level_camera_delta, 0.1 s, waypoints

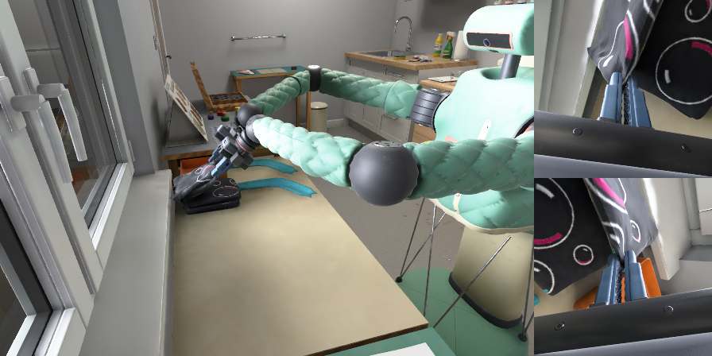R -211 452 1064, -66 70 -28, -71 -70 -5, 6. L -184 451 952, -72 69 -5, 65 70 29, 5. Base. Camera 577, -2 45 89, 100 4 0

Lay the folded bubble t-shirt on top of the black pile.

R525525505500500498498 L525525505501500498498 B500501500
